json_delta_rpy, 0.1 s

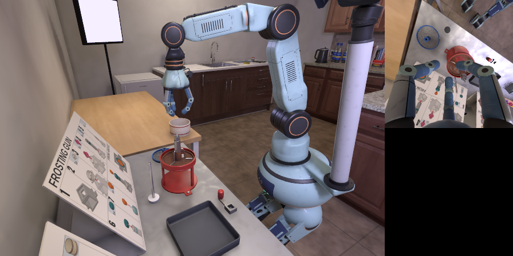R 424 -16 250, -1 -2 -100, -28 96 -1, 36, tips 0 -29 146, 21 12 146, -22 12 146. Base. Camera 492 681 498, -16 -89 -42, -98 18 -2

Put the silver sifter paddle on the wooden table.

{"arm": {"position": {"x": 3.1, "y": 22.3, "z": -2.3}, "grip": 0.28, "thumb": {"thumb_x": 0.0, "thumb_y": 1.3, "thumb_z": 0.4}, "index": {"index_x": 1.3, "index_y": 1.1, "index_z": 0.9}, "middle": {"middle_x": -1.8, "middle_y": 0.7, "middle_z": 0.9}}}
